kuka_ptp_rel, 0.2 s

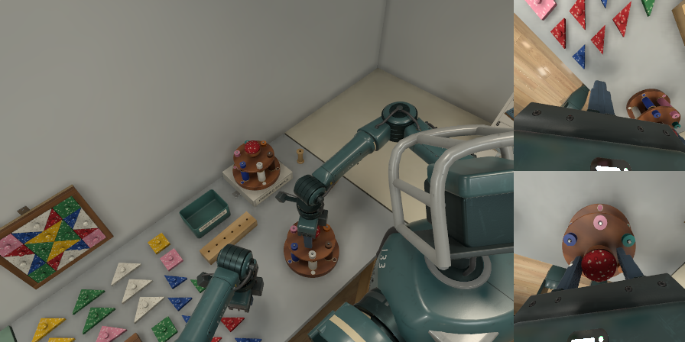R joints 89 16 -98 105 -93 82 -125, 378 0 114, -1 0 -100, 56 -83 0, 61. L joints 105 70 -107 133 -88 85 -79, 330 262 161, 0 1 -100, 63 -78 -1, 0. Torso joints 376. Base. Camera -31 387 1089, 55 -33 -77, -63 -77 -12

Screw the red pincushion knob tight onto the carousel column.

R: PTP_REL {A1 0.14, A2 -0.28, A3 -0.17, A4 0.01, A5 -0.19, A6 0.23, A7 0.05}
R: GRIP(46.3)
L: GRIP(0.4)
